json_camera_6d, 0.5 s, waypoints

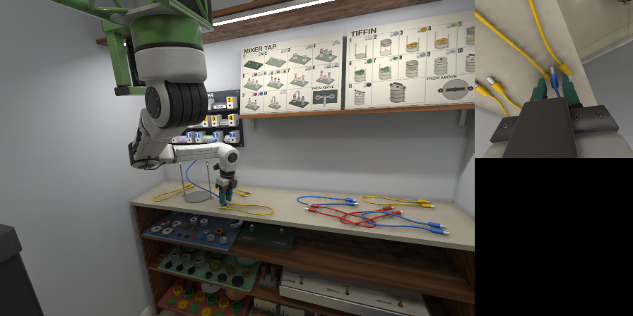R -55 195 1001, -8 93 36, -65 22 -73, 33. Base. Camera 476, -7 -96 -26
{"arm": {"position": [-0.055, 0.195, 1.001], "rotation": [0.759, 0.292, -0.582, -0.646, 0.222, -0.731], "gripper": 0.033}, "base": [0.000, 0.000, 0.000]}

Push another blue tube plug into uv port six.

{"arm": {"position": [-0.059, 0.198, 1.005], "rotation": [0.760, 0.295, -0.579, -0.644, 0.225, -0.731], "gripper": 0.000}, "base": [0.000, -0.001, 0.000]}
